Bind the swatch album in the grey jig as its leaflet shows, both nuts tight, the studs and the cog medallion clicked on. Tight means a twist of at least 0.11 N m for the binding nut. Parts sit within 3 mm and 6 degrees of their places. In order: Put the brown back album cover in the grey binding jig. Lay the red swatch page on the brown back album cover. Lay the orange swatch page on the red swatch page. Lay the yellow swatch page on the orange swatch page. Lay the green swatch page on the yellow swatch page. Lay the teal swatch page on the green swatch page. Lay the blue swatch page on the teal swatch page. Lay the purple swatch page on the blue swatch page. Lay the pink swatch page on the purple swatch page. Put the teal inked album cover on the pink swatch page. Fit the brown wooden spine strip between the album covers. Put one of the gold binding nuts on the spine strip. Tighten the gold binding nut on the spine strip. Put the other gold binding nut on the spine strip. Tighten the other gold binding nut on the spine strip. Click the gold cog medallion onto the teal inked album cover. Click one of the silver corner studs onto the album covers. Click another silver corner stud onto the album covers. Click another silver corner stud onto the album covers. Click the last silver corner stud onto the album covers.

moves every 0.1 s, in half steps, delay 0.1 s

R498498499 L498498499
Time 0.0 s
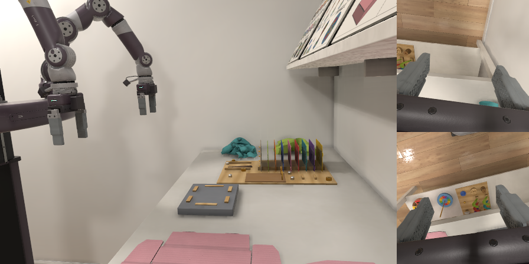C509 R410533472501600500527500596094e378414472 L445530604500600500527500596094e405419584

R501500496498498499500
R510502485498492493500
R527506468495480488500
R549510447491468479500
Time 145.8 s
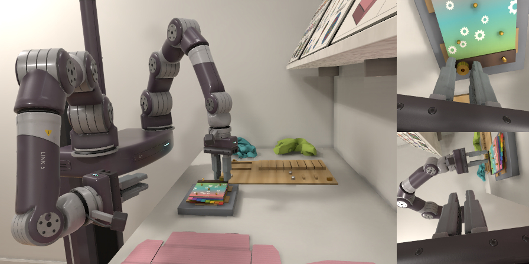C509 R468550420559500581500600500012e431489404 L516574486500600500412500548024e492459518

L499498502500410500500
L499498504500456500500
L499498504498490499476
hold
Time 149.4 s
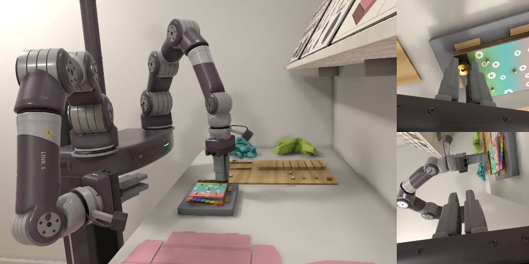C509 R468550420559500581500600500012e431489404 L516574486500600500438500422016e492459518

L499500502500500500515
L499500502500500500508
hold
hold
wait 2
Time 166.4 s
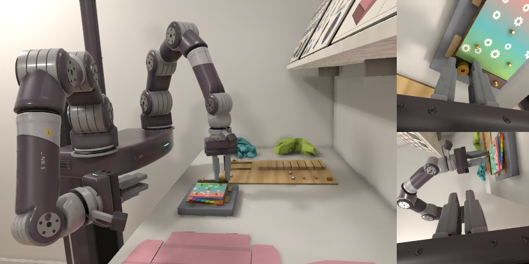C509 R468550420559500581500600500012e431489404 L516574486500600500401500489016e491461519

hold
L499500504500508500500
L499500504500548500500
L500500503500592500500
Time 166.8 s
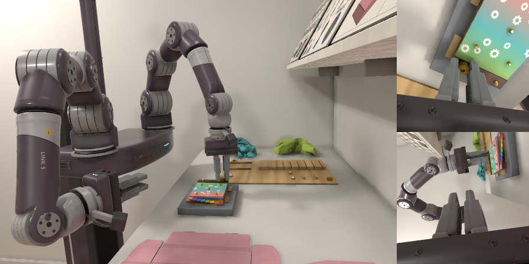C509 R468550420559500581500600500012e431489404 L516574486500600500400500504016e491461519

L499500502499612502500
L499500502499616502500
L500500503499618502500
L500500503500618500500
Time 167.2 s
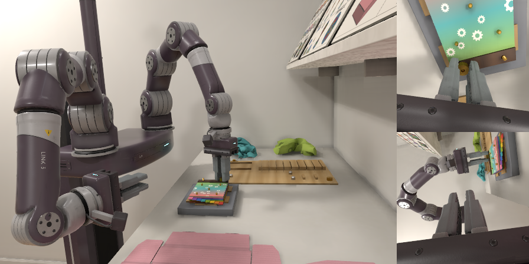C509 R468550420559500581500600500012e431489404 L516574486500600500429500571016e491461519

L500500503500616500500
L499500502500616500500
L499500502500616500500
L499500502499616502500
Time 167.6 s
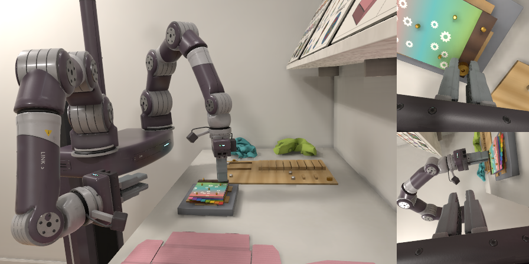C509 R468550420559500581500600500012e431489404 L516574486500600500508500600016e491461519

L499500502500616503500
L499500502500618500500
L499500502500618500500
L499500502500616500500
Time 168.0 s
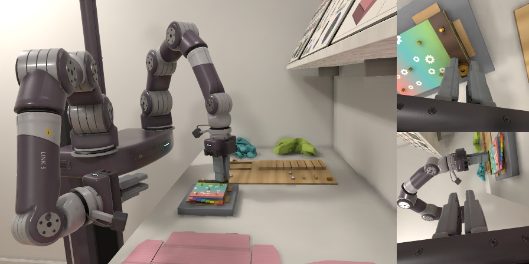C509 R468550420559500581500600500012e431490404 L516574486500600500587500550016e491461519

L499500502500618500500
L499500502500618500500
L499500502499618502500
L499500502499618502500
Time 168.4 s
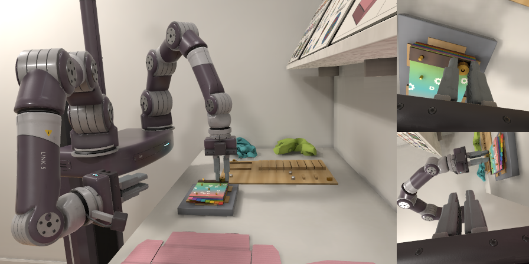C509 R468550420559500581500600500012e431490404 L516574486500600500597500476018e491461519

L499498502500616500500
L500498503500610500500
L500498503500570500500
L499498502498526499500
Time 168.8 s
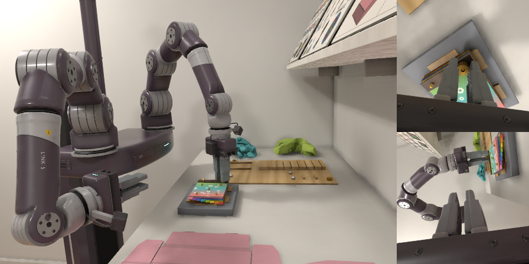C509 R468550420559500581500600500012e431489404 L516574486500600500548500412018e491461519

hold
hold
L499498502500500500515
L499498502500500500513
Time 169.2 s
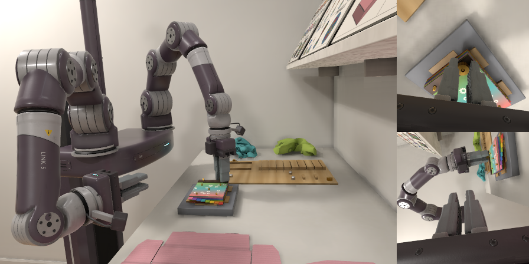C509 R468550420559500581500600500012e431489404 L516574486501600500547500411017e491461519

hold
hold
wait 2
L505474504500504497500
L520456507500508494500
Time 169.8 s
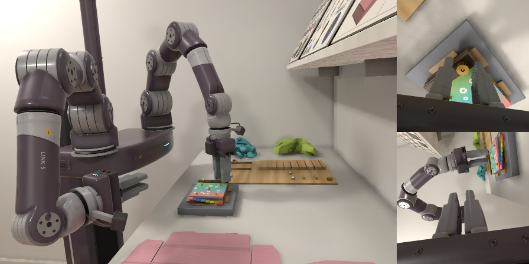C509 R468550420559500581500600500012e431489404 L516574486501600500546500411030e491461519

L561468515502510491500
L605492521504512485514
L627506523506516484500
L633508522504516483500
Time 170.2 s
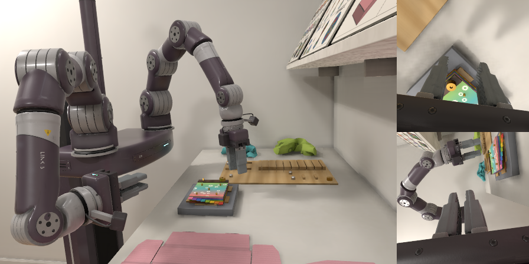C509 R468550420559500581500600500012e431489404 L536569489510600502537498407044e497461523

L634508527504516483500
L634506527504516480500
L631508524504516480500
L634506524504516480500
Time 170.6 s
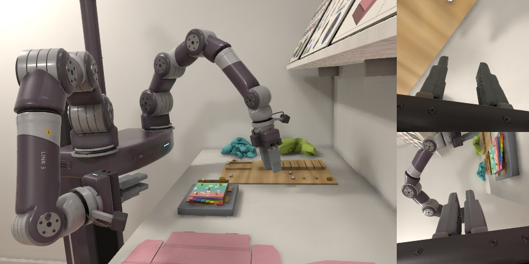C509 R468550420559500581500600500012e431489404 L564571494522598503525497403044e509469524

L633506525505516481500
L636506525505516481500
L633506522504516480500
L627508523504516480500
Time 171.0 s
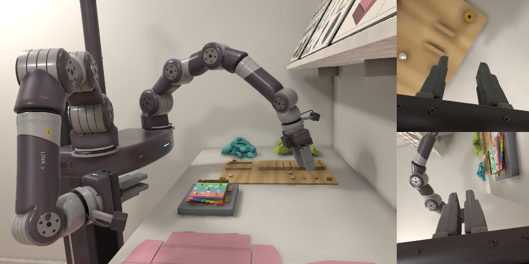C509 R468550420559500581500600500012e431489404 L589572499532595504515499401044e518478526

L600512518503514484500
L569516514503510487500
L533510507501506490500
L510504503
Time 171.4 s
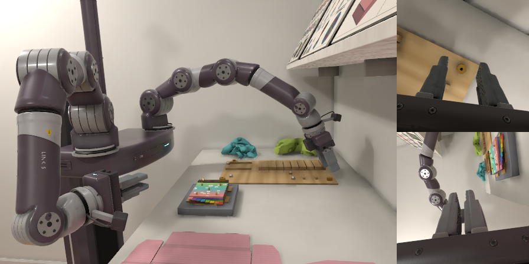C509 R468550420559500581500600500012e431489404 L608575502541591503506501400044e527491528

hold
hold
hold
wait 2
L500498500
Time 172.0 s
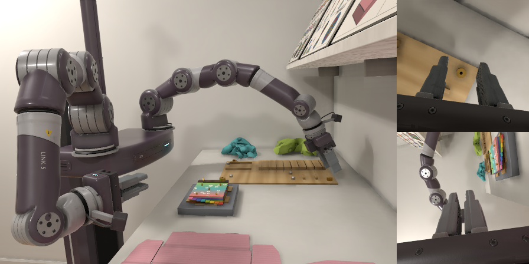C509 R468550420559500581500600500012e431489404 L608576502542591502505500400044e528492528

hold
hold
hold
L493514502500500500484
L489530501
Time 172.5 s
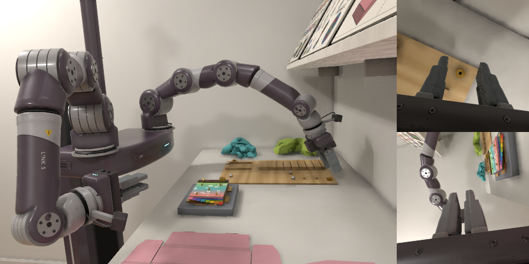C509 R468550420559500581500600500012e431489404 L608576502542591502505500400044e528493528

L492534501
L497528500
L499516502
L497506503
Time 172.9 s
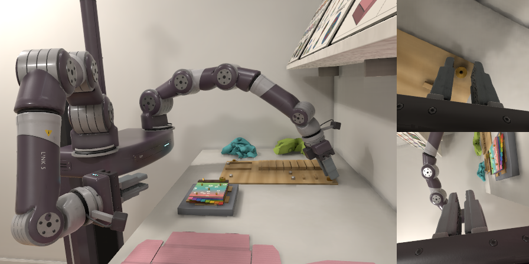C509 R468550420559500581500600500012e431489404 L607582501542591502505500400028e528496527

hold
hold
L499500502500500500472
hold
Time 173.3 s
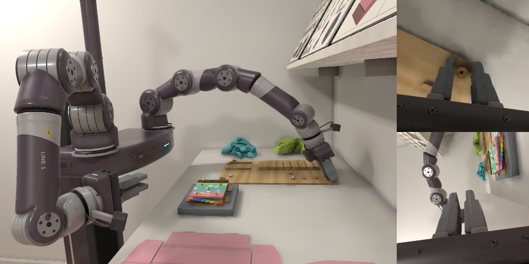C509 R468550420559500581500600500012e431489404 L607583501542591502505500400028e528496527

hold
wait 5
L499496504
hold
hold
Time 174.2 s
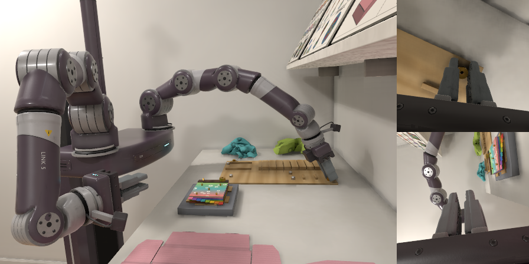C509 R468550420559500581500600500012e431489404 L607583501542591502505500400017e528497527

hold
L499472502
L493446502
L467430499
